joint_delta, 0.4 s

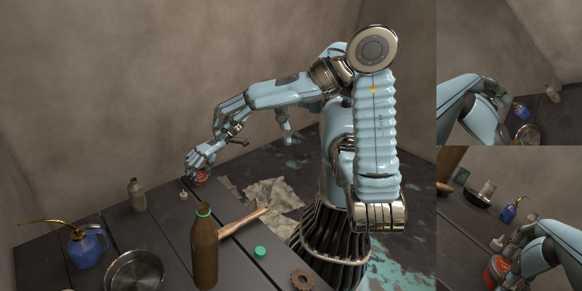R joints 87 51 -79 106 -136 20 -133, 580 121 30, 9 27 -96, 51 81 28, 58, tips 16 54 128, 25 127 128, 6 130 128, -11 122 123, -27 120 107. L joints 10 106 77 87 97 -115 14, 363 431 438, 0 0 -100, -100 0 0, 108, tips 16 -23 126, 25 -155 127, 7 -155 127, -11 -156 122, -28 -156 103. Torso joints 237. Camera 322 907 730, 20 -80 -56, -97 -24 1

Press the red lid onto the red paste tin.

R519498483495522503494505t500496500i500503500m500503500r500504500l500504500 L500500500499500500500500
